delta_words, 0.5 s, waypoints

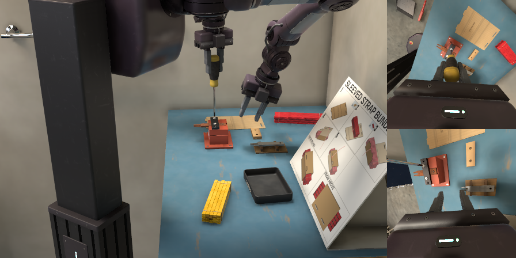R 159 589 1456, -32 92 20, 94 33 1, 40. L 54 466 1540, 0 100 0, 90 -1 43, 29. Base. Camera 707, -1 40 92, 100 2 0

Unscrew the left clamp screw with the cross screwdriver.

R away 1 L right 0 cw 10 close 29 B500500500
